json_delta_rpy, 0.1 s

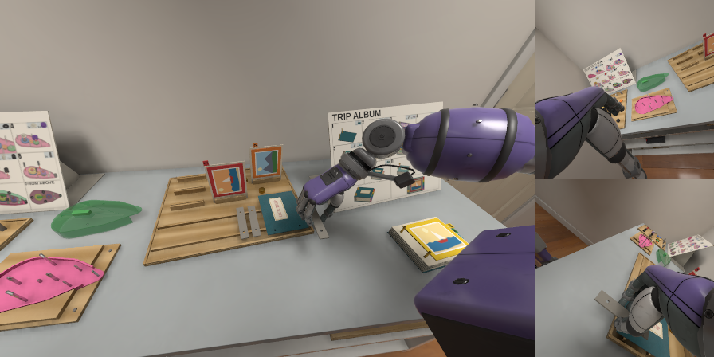R 373 -289 91, 2 3 -100, 28 96 3, 18, tips 15 30 124, 21 63 126, 4 63 125, -12 60 122. L 290 379 362, 0 0 -100, -100 0 0, 96, tips 15 12 123, 21 -106 124, 4 -106 125, -13 -107 122. Base. Head -29 39. Camera 176 -42 451, 68 -38 -63, -49 -87 0

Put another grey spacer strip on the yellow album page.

{"right": {"position": {"x": -17.3, "y": -22.8, "z": 1.7}, "rotation": {"roll": 0.1, "pitch": 0.0, "yaw": 0.2}, "grip": 0.04}}
